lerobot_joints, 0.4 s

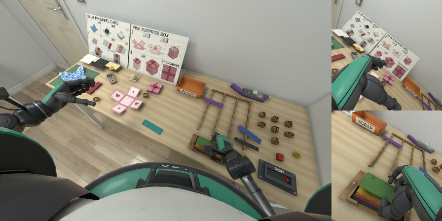R joints -40 24 -11 131 -11 -49 55, 281 -188 32, 9 22 -97, 95 -32 2, 24, tips 17 20 107, 17 73 108, 6 45 63, -11 44 56, -22 42 51. L joints -32 14 43 130 91 -57 21, 349 321 285, 43 -84 -34, -90 -44 -4, 96, tips 15 12 123, 21 -106 124, 4 -106 125, -13 -107 122, -28 -104 102. Torso joints 372. Base. Camera 80 8 617, 55 7 -84, 12 -99 0
{"right_j1.pos": -40.1, "right_j2.pos": 23.9, "right_j3.pos": -11.0, "right_j4.pos": 130.6, "right_j5.pos": -11.4, "right_j6.pos": -49.5, "right_j7.pos": 55.5, "right_grip.pos": 25, "right_thumb_x.pos": 16.9, "right_thumb_y.pos": 20.3, "right_thumb_z.pos": 106.8, "right_index_x.pos": 16.5, "right_index_y.pos": 73.4, "right_index_z.pos": 107.9, "right_middle_x.pos": 6.4, "right_middle_y.pos": 45.3, "right_middle_z.pos": 63.1, "right_ring_x.pos": -10.5, "right_ring_y.pos": 43.5, "right_ring_z.pos": 56.2, "right_little_x.pos": -22.1, "right_little_y.pos": 42.2, "right_little_z.pos": 51.1, "left_j1.pos": -31.9, "left_j2.pos": 13.6, "left_j3.pos": 43.0, "left_j4.pos": 130.3, "left_j5.pos": 90.7, "left_j6.pos": -56.7, "left_j7.pos": 20.8, "left_grip.pos": 100, "left_thumb_x.pos": 15.0, "left_thumb_y.pos": 12.0, "left_thumb_z.pos": 123.1, "left_index_x.pos": 21.1, "left_index_y.pos": -105.6, "left_index_z.pos": 124.2, "left_middle_x.pos": 4.0, "left_middle_y.pos": -106.2, "left_middle_z.pos": 125.3, "left_ring_x.pos": -12.6, "left_ring_y.pos": -106.9, "left_ring_z.pos": 121.5, "left_little_x.pos": -28.1, "left_little_y.pos": -104.4, "left_little_z.pos": 102.2, "t1.pos": 371.7, "forward.pos": 0.0, "left.pos": 0.0, "turn_left.pos": 0.0}

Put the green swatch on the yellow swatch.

{"right_j1.pos": -39.6, "right_j2.pos": 23.5, "right_j3.pos": -11.7, "right_j4.pos": 129.9, "right_j5.pos": -12.7, "right_j6.pos": -50.0, "right_j7.pos": 55.1, "right_grip.pos": 9, "right_thumb_x.pos": 16.9, "right_thumb_y.pos": 27.2, "right_thumb_z.pos": 105.3, "right_index_x.pos": 17.5, "right_index_y.pos": 67.1, "right_index_z.pos": 106.0, "right_middle_x.pos": 6.4, "right_middle_y.pos": 45.4, "right_middle_z.pos": 63.1, "right_ring_x.pos": -10.7, "right_ring_y.pos": 43.7, "right_ring_z.pos": 55.9, "right_little_x.pos": -21.7, "right_little_y.pos": 41.8, "right_little_z.pos": 51.7, "left_j1.pos": -31.9, "left_j2.pos": 13.6, "left_j3.pos": 43.0, "left_j4.pos": 130.3, "left_j5.pos": 90.7, "left_j6.pos": -56.7, "left_j7.pos": 20.8, "left_grip.pos": 100, "left_thumb_x.pos": 15.0, "left_thumb_y.pos": 12.0, "left_thumb_z.pos": 123.1, "left_index_x.pos": 21.1, "left_index_y.pos": -105.6, "left_index_z.pos": 124.2, "left_middle_x.pos": 4.0, "left_middle_y.pos": -106.2, "left_middle_z.pos": 125.3, "left_ring_x.pos": -12.6, "left_ring_y.pos": -106.9, "left_ring_z.pos": 121.5, "left_little_x.pos": -28.1, "left_little_y.pos": -104.4, "left_little_z.pos": 102.2, "t1.pos": 371.7, "forward.pos": 0.0, "left.pos": 0.1, "turn_left.pos": 0.0}
